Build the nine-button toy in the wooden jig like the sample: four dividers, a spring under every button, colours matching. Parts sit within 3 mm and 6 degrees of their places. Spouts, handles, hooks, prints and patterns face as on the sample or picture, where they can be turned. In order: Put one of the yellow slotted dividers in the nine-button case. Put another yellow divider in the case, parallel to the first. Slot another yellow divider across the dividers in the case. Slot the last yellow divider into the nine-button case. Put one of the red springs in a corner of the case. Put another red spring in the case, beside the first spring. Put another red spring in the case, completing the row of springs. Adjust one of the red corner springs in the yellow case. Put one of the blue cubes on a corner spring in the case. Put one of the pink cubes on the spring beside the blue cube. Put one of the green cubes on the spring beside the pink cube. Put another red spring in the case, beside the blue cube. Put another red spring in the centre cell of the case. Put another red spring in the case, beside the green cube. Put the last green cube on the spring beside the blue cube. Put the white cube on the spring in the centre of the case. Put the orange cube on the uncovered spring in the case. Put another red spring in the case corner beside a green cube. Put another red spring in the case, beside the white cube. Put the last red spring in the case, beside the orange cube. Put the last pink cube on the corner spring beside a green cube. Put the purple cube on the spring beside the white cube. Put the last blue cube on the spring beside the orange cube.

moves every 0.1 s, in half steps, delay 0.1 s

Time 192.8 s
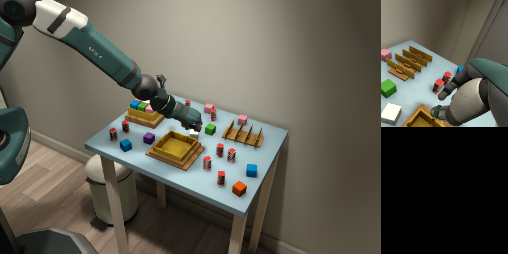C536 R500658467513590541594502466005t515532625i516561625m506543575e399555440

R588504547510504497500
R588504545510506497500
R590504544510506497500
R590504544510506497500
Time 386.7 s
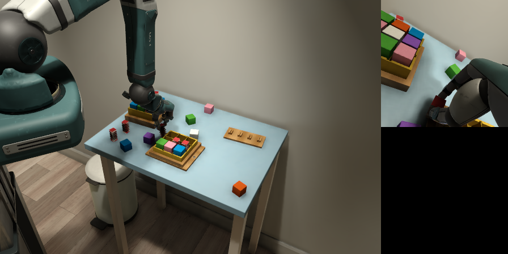C536 R472672489491599510567498574008t515530624i516561626m507544568e458533458

R513492496486474484500
R511494493488474482500
R511496493490474483500
R509498495490478485500
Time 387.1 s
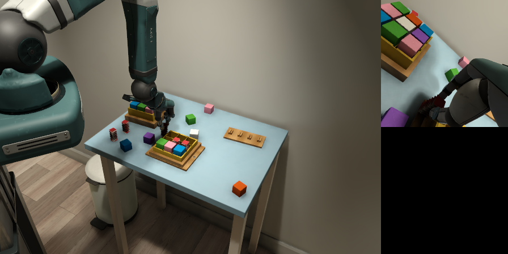C536 R474671488503600500552498586008t515530624i516561626m507544568e458531457

R511500495493486489500
R509500495
R496490501498496498500
R483476506500494500500
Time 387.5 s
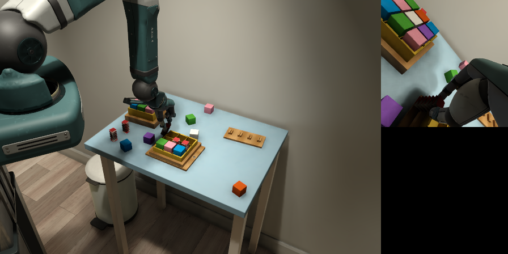C536 R476670487510599497544499590008t516530624i516561626m507544568e459530456

R487460492500498500500
R500450470500504500500
R511456449500510500500
R514472441500512500500
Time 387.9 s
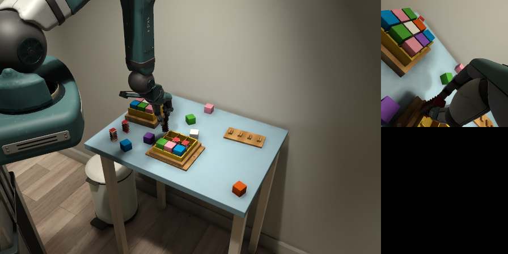C536 R474662483510599497544498590008t515530624i516561626m507544568e457523454

R513486447500512500500
R511492459500508500500
R505498476498504500500
hold
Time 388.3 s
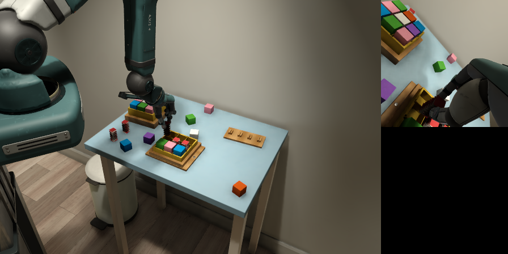C536 R477659473510599496550498586008t515530624i516561626m507544568e460518449

hold
hold
R498510498502504500500
R495524495506506501500t501503500i500496499m500500501
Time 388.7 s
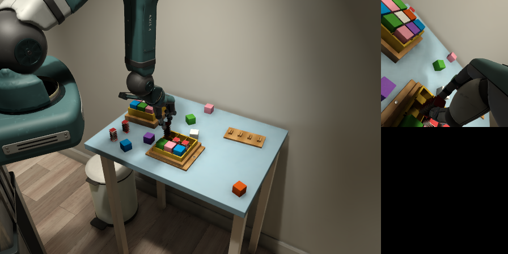C536 R477659473510599496550499586008t515530624i516561626m507544568e461518449

R496536497
R498542500502502500500i500497499
R500542500t500503499m500500501
R500540500
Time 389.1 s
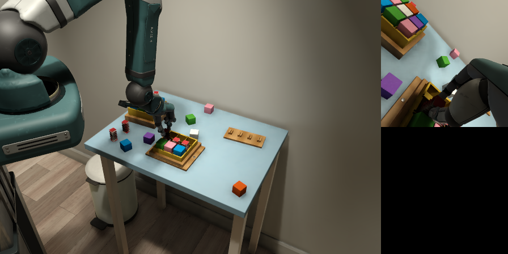C536 R476667473509600498553497585009t516529625i515561626m507544569e463526452

R500532502m500500502
R502522502t500502499i500498499m500500501
R502510502t500501500i500499500m499500500
Rt500499500i500501500m500500499
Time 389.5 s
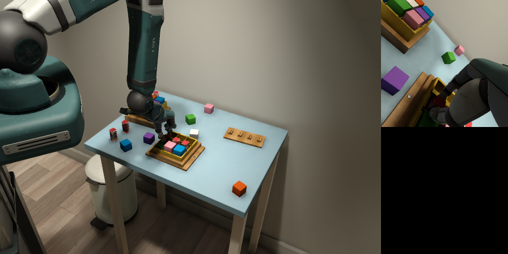C536 R476673473509600498553497585009t516529624i515561625m507544570e464533454

Rt500497500i500503500
Rt500497500
hold
hold
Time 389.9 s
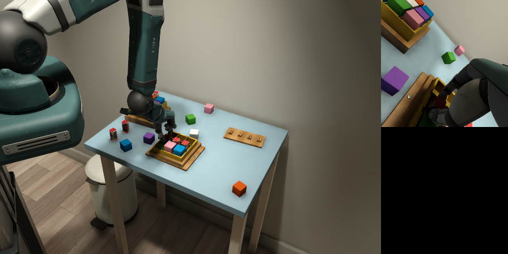C536 R476673473509600498553497585012t515527624i515564625m507544569e464533454

hold
Rt501499500
hold
hold
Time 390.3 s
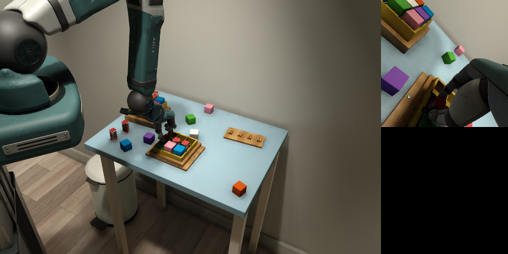C536 R476673473509600498553497585013t516526624i515564625m507544569e464533454

Rt500499501
hold
hold
hold
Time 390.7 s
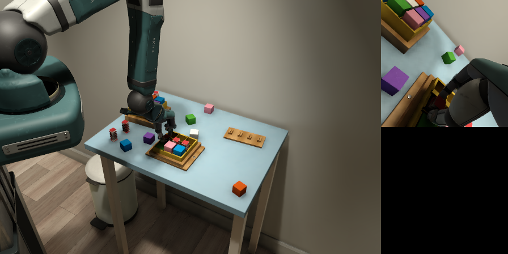C536 R476673473509600498553497585014t516525625i515564625m507544569e464533454

R500502502
hold
Rt500500499
hold
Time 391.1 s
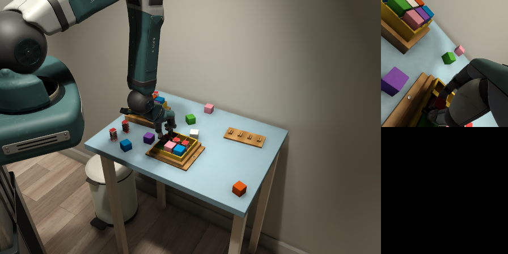C536 R476673473509600498553497585014t516525625i515564625m507544569e464533454

hold
hold
hold
hold
hold
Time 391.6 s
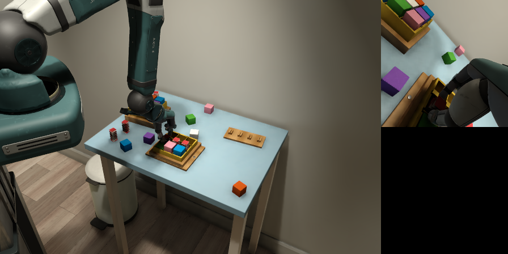C536 R476673473509600498553497585014t516525624i515564625m507544569e464533454

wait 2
Rt501500501
hold
R500496500
R500476498
R504454503502502500500t500495500i500507500m500500501
R515456522505508505500t500491499i500511500m500500502
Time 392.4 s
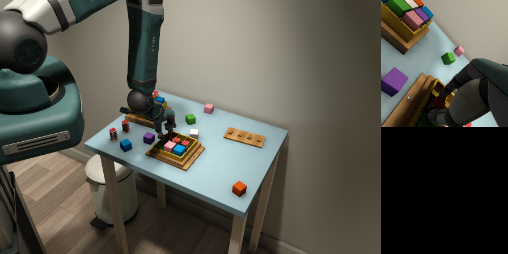C536 R476671473509600498553497585014t516525625i515564625m507544569e464531453

R531472542509516509500t499493499i500509500
R539490556514524514500t499497499m499500503
R542500560518528517500m499500503
R541506558518530517500
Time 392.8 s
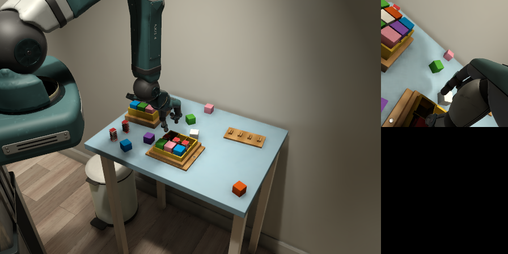C536 R481665481503600504562495578026t516518624i515574625m507544571e463525451

R543508558518530517500
R543508558518530517500
R542508560518528517500
R541508558518528517500
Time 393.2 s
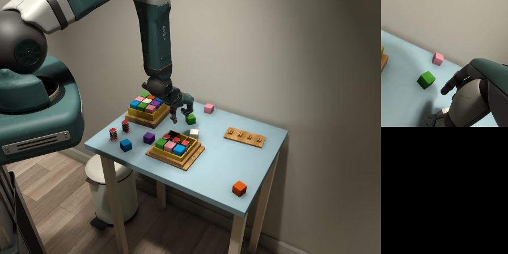C536 R490666494492598518578495562026t515518624i515575626m506544574e464530452

R541508556518528517500
R538506551518526517500
R531506542515520512500
R517502522509512507500
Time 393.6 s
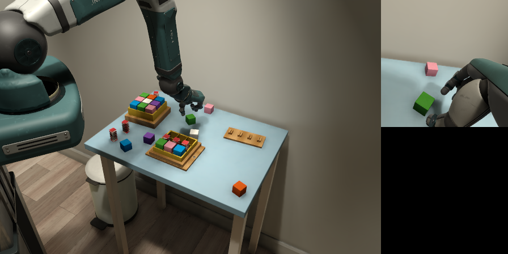C536 R498668507485593532589499545026t515518624i515575626m506544574e465536454

R505500507
hold
hold
R497512508
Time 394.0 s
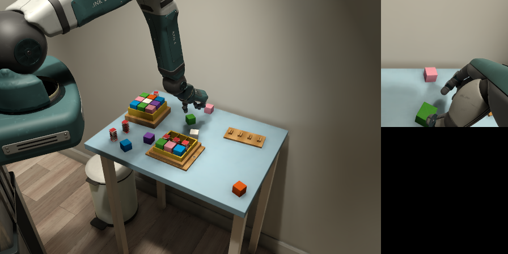C536 R500668510484592537592500540026t515518624i515575626m506544574e466538454

R494526515500498500500
R492538515502498500500
R494540511
R497536504
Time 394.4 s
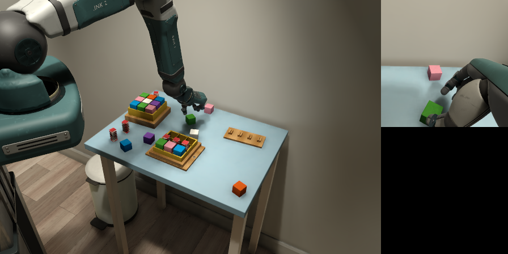C536 R499673513483591537591500541026t515518624i515575626m506544574e465543456

R500526500
R500514498
hold
hold
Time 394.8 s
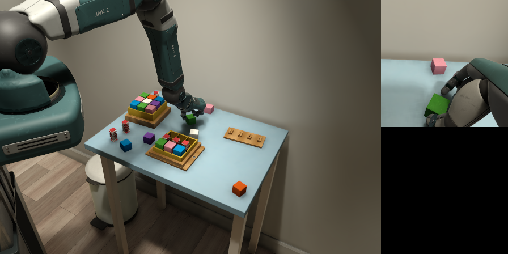C536 R498678513483591537591500541026t515518624i515575626m506544574e465548457

Rt500505500i500495500
hold
Ri500495500
Rt500504500i500495500
Ri500495500
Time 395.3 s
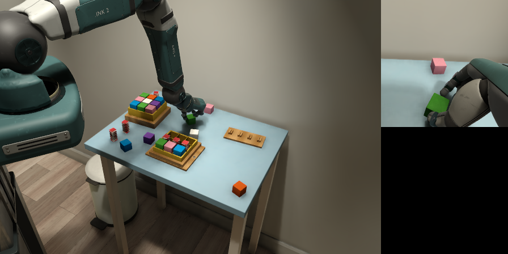C536 R498678513483591538591500541019t515523624i516570626m506544574e466548457

Rt500503500i500495500
Rt500499500i500499499
Rt500503500i500496499m500500499
Rt500503499m500500497
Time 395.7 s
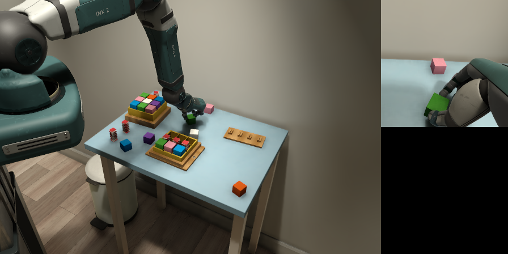C536 R498678513483591538591500541016t515524624i516567626m506544574e466548457

Rt500504499
Rt500504499m500500497
Ri500496499m500500497
hold
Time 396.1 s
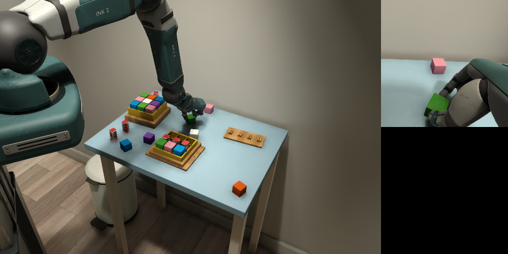C536 R498678513483591538591500541016t515525624i515566625m506544570e466548457

R500500500498498500500
R500500502491490495500
R499500506483478490500
R499498506480474487500
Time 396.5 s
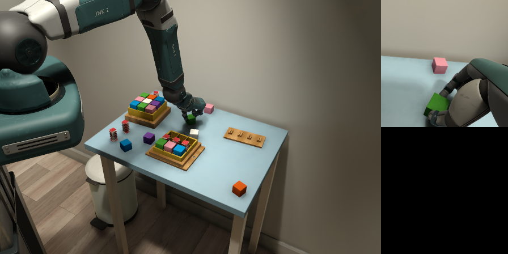C536 R498679513484593533589499546015t515524624i515566625m506544569e465548457

R499498506480472487500
R499498504480472487500
R499498504482470485500
R497500504484470486500
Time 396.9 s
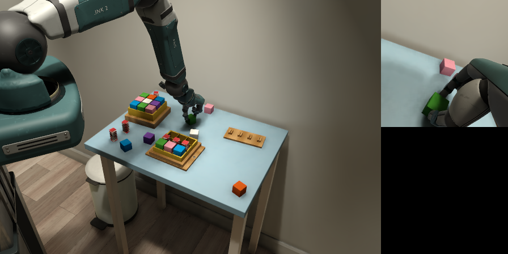C536 R498678514488598515578500563015t515524624i515566625m506544569e465547457

R496500503484470486500
R495500505484470484500
R496500503486470484500
R496500501488470482500
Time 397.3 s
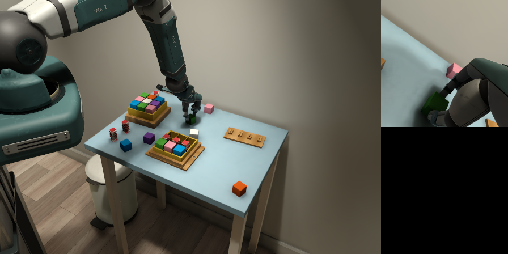C536 R498678514498600502561500579015t515524624i515566625m506544569e463546458

R496500501488470482500
R496502501488470482500
R496502501490470481500
R496502501493470479500
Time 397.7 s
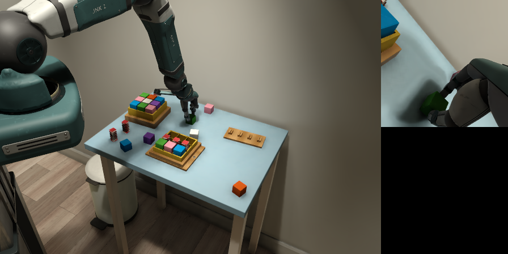C536 R498678514511599495543500591015t515524624i515566625m506544569e462546459

R494500501493470479500
R494502501493472479500
R496502499495472477500
R496502497495472477500
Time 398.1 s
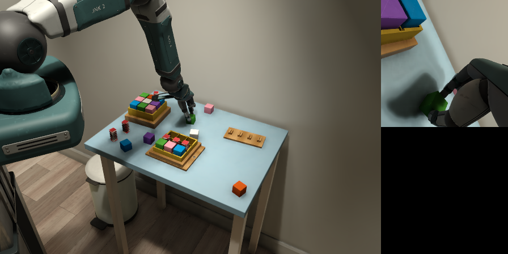C536 R497678514528596494522500598015t515524624i515566625m506544569e461546459

R494502497495472475500
R494502499497474473500
R496504497499476476500
R496504497500484482500
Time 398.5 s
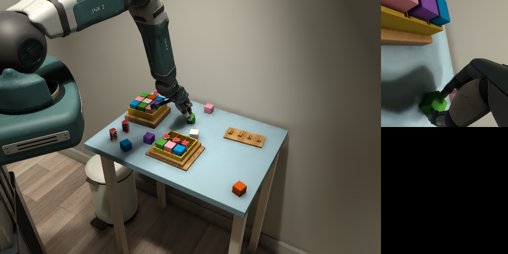C536 R497678514546589499502500600015t515525624i515566625m506544569e460547460

R498498498
R499482490
R500466472499506504500
R497460443503516510500
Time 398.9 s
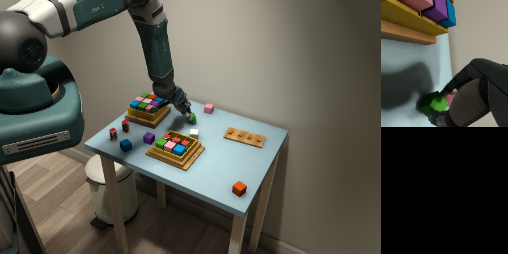C536 R497676513551586501498500600015t515525624i515566625m506544569e460546460

R495460417504526517500
R495464400506530519500
R495466398504532519500
R498466397504534519500
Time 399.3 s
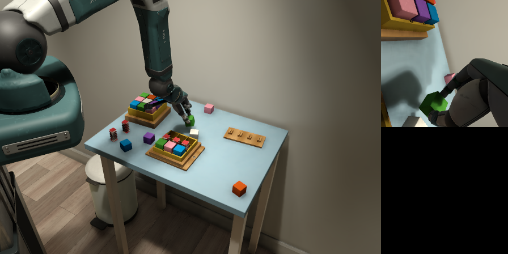C536 R495668495540591496516497599015t515524624i515566625m506544568e462534456

R499468399504534519500
R499472403506534517500
R498478409504532515500
R498492425504528513500
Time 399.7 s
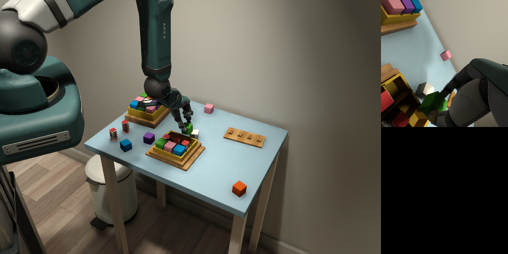C536 R493662474526596492540497592015t515524624i515566625m506544568e467524447

R499506445503520510500
R502508470501512506500
R503504490500504502500
hold
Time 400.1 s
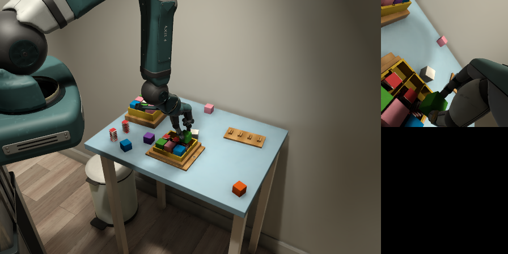C536 R493662465519598491551498586015t515524624i515566625m506544568e470522443

hold
R498506500496494497500
R496514501497492496500t499503500i500498500
R494522499499494496500
R496524497t500502500m500500501
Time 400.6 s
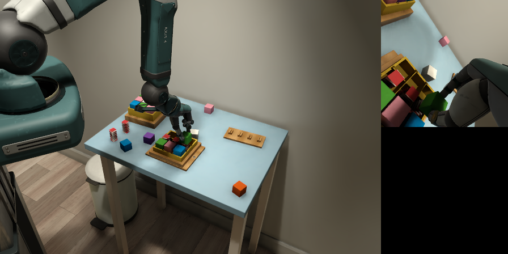C536 R492664465521597490548499588016t515524624i515566625m506544568e471524444

R498522498
R498518498
R500516498m500500501
R500514498
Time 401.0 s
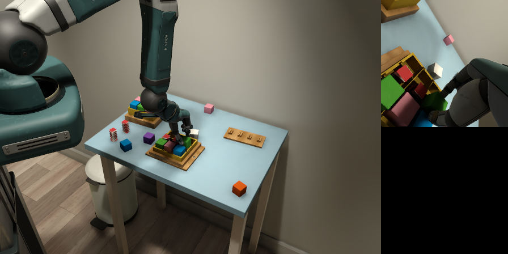C536 R492668464522597490547498588016t515524624i515567626m506544569e472529445

R498508498m500500501
R496504497m500500501
R496500497
hold
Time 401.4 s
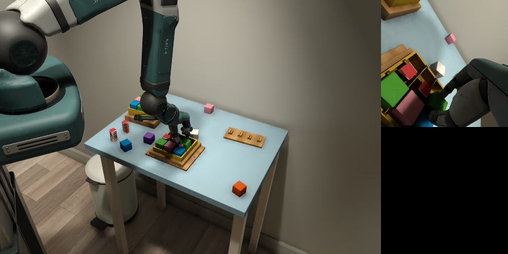C536 R492670464522597490547498588016t515524624i515567626m506544570e473531445

R502500500m500500501
R504500503
hold
hold
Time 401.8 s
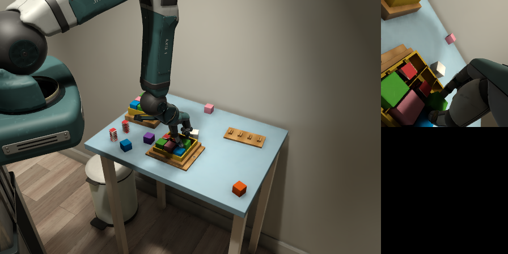C536 R492670464522597490548498588016t515524624i515567626m506543571e473531445

hold
Rt500501500i500499500
R502500500t501500500i500499500
Rt500498500i500502500
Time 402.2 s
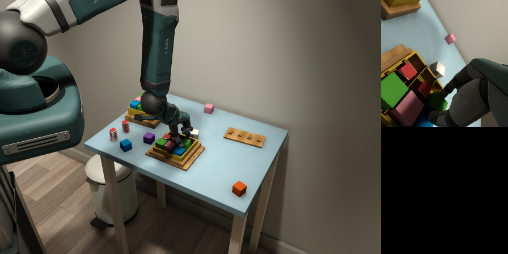C536 R492670464522597490547498588016t515524624i515567626m506543571e473531445

Rt500497500i500503500
Ri500502500
hold
R500500502
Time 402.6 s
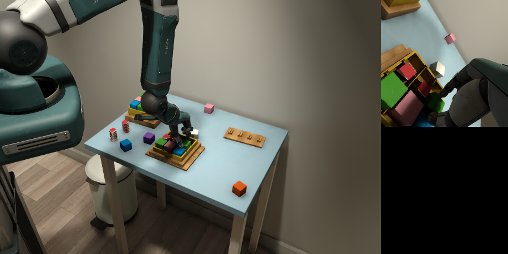C536 R492670464522597490548498588020t515522624i515569626m506544571e473531445

hold
hold
hold
hold
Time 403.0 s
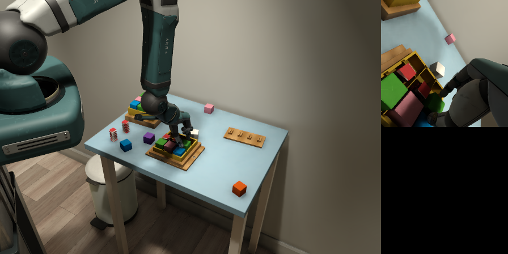C536 R492670465522597490547498588020t515521624i515569626m506544571e472531445

hold
R500478500
R501458504498498500500t500496500i500506500
R507460521496492497500m500500502
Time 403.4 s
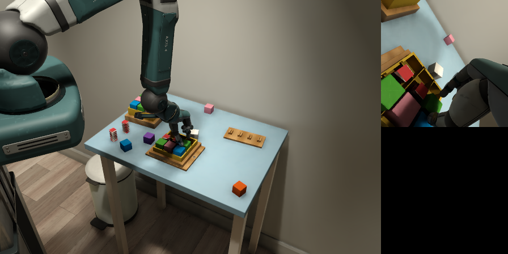C536 R492667465522597490547498588020t515521624i515569626m506544571e472529445

R515478542493484495500t500498500
R520500559489476492500m500500502
R521514567487470490500m500500502
R519520567485468488500i500499500
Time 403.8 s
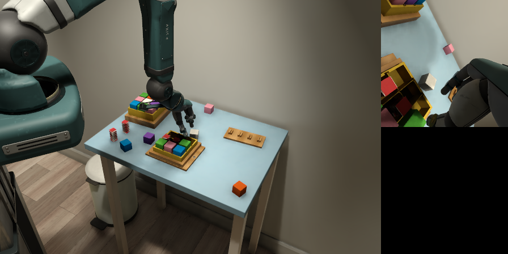C536 R496664474528595487535502594026t515519624i515575626m506544573e469524446

R519520567487470488500
R517518557489476490500
R512514546491480493500
R506508527
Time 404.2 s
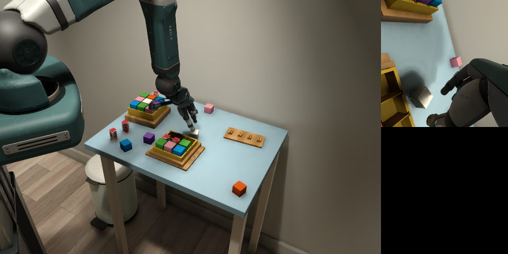C536 R500668487538591485516510598025t515519624i515575626m506543574e467529450

hold
hold
hold
hold
R498514500
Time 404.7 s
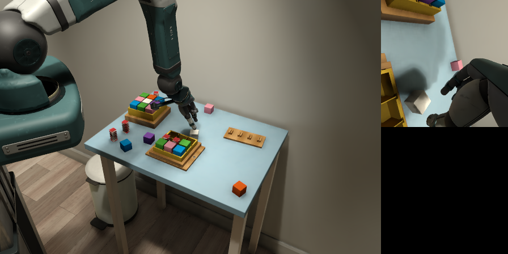C536 R501669489539591485513510599025t515519624i515575626m506543574e466531452

R498526500500498500500
R500534500
R500536498
R500530498
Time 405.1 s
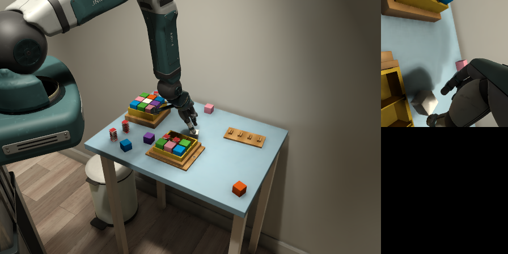C536 R500675489539591485513511599025t515519624i515575626m506543574e467535453

R498522500
hold
R500502500
hold
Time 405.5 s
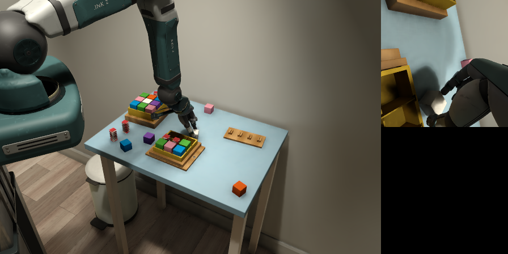C536 R500678489539591485513511599025t515519624i515575626m506543574e467540453

Rt501505500i500493500
hold
Rt500505500i500493499
Rt500505500i500492499
R500500500500500500500t500504500
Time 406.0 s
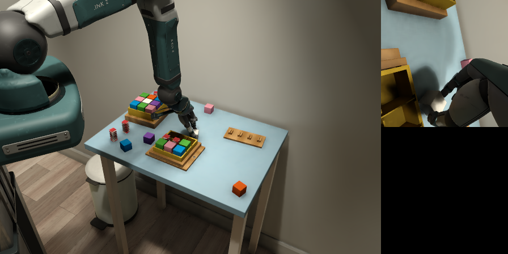C536 R500678489539591485513511599017t515523624i515568626m506543574e467540453

Rt500501500i500498500
Rt500504499i500497499m500500498
Rm500500497
Rt501506499i501494499
Rm500500497
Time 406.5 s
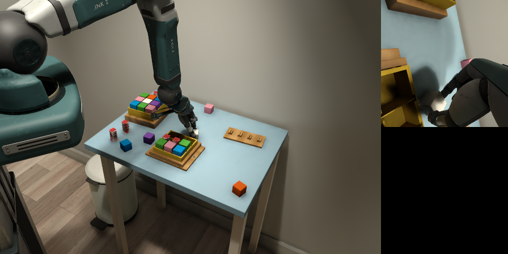C536 R500678489539591485513511599016t515524625i515566625m506544573e467540453

hold
Rt500505499m500500497
hold
R502500500501506504500
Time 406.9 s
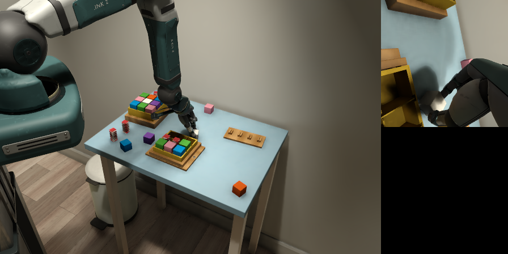C536 R500678489539591485513511599015t515524625i515566626m506544569e467540453

R504500501502518514500
R506500501505528521500
R506500499505532521500
R506500499507532521500
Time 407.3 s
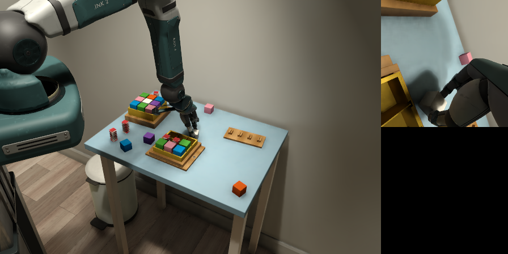C536 R501678489527595483526510596015t515524624i515565626m506544568e468539453

R506500499508532519500
R506500499508532519500
R504500497508532519500
R504500497510534517500
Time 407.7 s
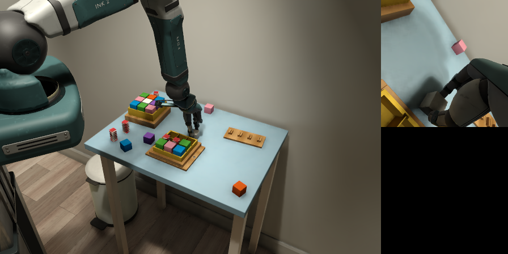C536 R501678489509598484546510588015t515524624i515565626m506544568e469539452

R504500497510534515500
R504502497512534516500
R504502497512534514500
R503502494512532514500
